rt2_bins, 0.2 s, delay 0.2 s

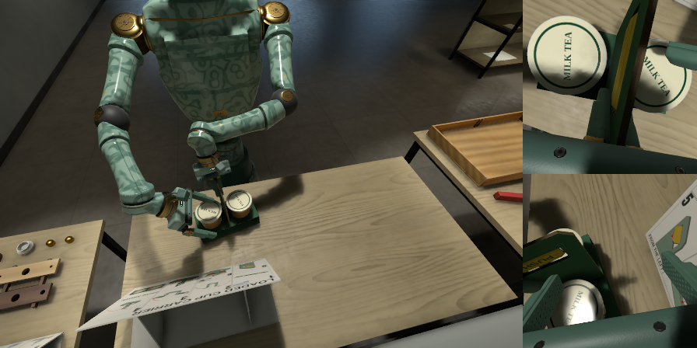R 589 -77 188, 2 74 -68, 100 -2 1, 110. L 472 -46 144, 33 8 -94, 19 -98 -1, 4. Base. Camera 980 3 826, -63 12 -77, 20 98 -1

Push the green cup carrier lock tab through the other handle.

0 127 134 128 128 128 126 1 128 128 128 128 128 128 255 128 128 128
